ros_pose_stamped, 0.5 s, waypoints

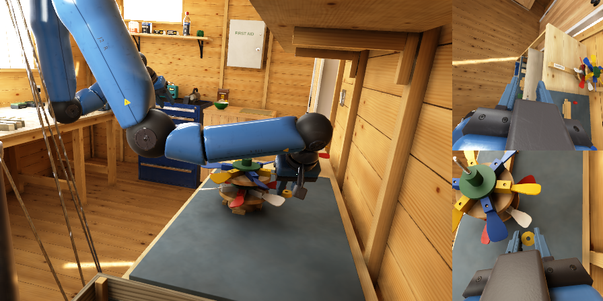R 547 -358 138, 31 51 -81, 87 -49 2, 28. L 505 370 255, 65 23 -73, 63 -69 34, 41. Base. Camera 16 -865 432, 53 80 -27, 84 -53 8
right_pose: {position: {x: 0.5470, y: -0.3576, z: 0.1380}, orientation: {x: -0.819, y: -0.482, z: -0.275, w: 0.147}}
right_gripper: {position: 0.0282}
left_pose: {position: {x: 0.5053, y: 0.3700, z: 0.2547}, orientation: {x: 0.844, y: 0.390, z: 0.367, w: 0.034}}
left_gripper: {position: 0.0407}
base: {forward: 0.0000, left: 0.0000, turn_left: 0.000}

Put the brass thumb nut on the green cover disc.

right_pose: {position: {x: 0.5500, y: -0.2347, z: 0.2327}, orientation: {x: -0.921, y: -0.221, z: -0.313, w: 0.073}}
right_gripper: {position: 0.0007}
left_pose: {position: {x: 0.5051, y: 0.3705, z: 0.2546}, orientation: {x: 0.844, y: 0.390, z: 0.367, w: 0.034}}
